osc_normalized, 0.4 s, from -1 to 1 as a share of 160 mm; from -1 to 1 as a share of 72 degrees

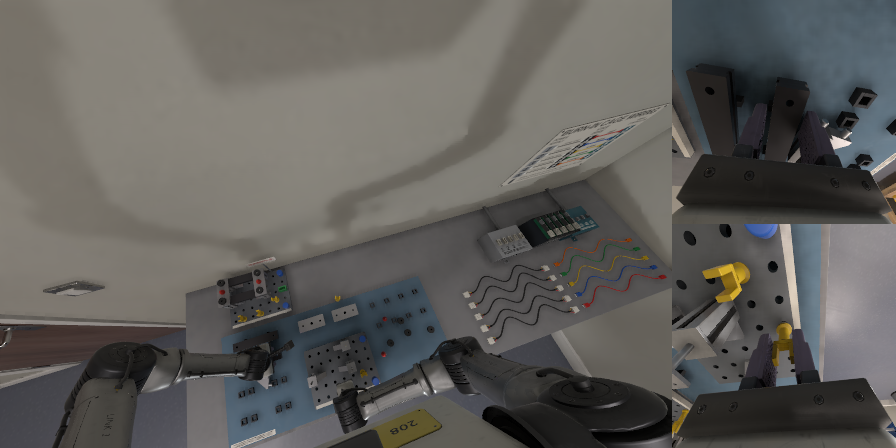R 22 1 81, 0 -1 -100, -100 0 0, 21. L 207 245 48, 0 0 -100, -100 2 0, 40. Base. Camera 218 -19 1011, 41 -13 -90, -30 -95 0

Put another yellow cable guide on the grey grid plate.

[-0.001, -0.004, -0.077, 0.000, 0.000, 0.000, 1.00, 0.001, -0.001, -0.053, 0.000, 0.000, 0.000, 0.15, 0.000, 0.000, 0.000]
